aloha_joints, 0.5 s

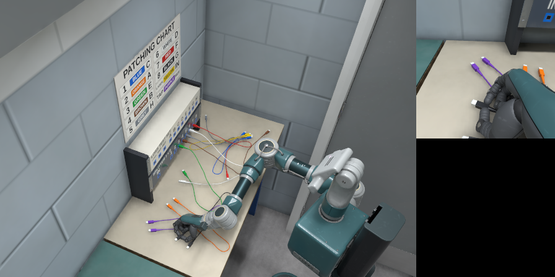R joints 85 -1 -103 102 -151 68 -49, 462 290 -2, 8 55 -83, 100 0 9, 0, tips 18 36 106, 19 57 107, 6 44 72, -10 40 64, -21 39 58. Torso joints 540. Base. Camera -102 791 1345, 46 -52 -72, -72 -69 4
[1.491, -0.021, -1.793, 1.772, -2.638, 1.179, -0.854, 0.00, 0.018, 0.036, 0.106, 0.019, 0.057, 0.107, 0.006, 0.044, 0.072, -0.010, 0.040, 0.064, -0.021, 0.039, 0.058, 0.540, 0.000, 0.000, 0.000]

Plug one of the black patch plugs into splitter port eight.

[1.490, -0.021, -1.794, 1.772, -2.640, 1.179, -0.853, 0.00, 0.018, 0.039, 0.105, 0.020, 0.053, 0.106, 0.006, 0.044, 0.066, -0.010, 0.040, 0.059, -0.021, 0.040, 0.053, 0.540, 0.000, 0.000, 0.000]
